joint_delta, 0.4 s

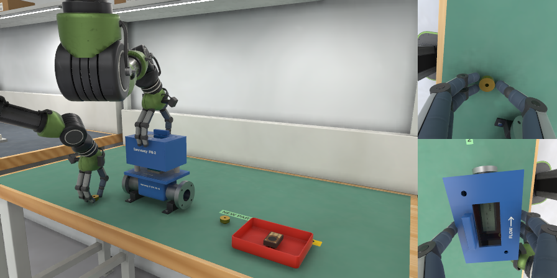R joints -26 0 100 -22 -67 -144, 496 -60 207, 0 0 -100, -99 12 0, 96, tips 0 -56 145, 12 58 147, -12 58 147. L joints -21 -10 78 -27 -34 -139, 412 126 19, 0 0 -100, 100 5 0, 28, tips 0 23 145, 12 -22 146, -12 -21 146. Torso joints 837. Base. Camera -292 -606 404, 89 42 -21, 42 -91 0

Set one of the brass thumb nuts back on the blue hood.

R501498478496523510485t500517500i500485501m500487501 L499501497498502503488t500494500i500506500m500506500 B500500500
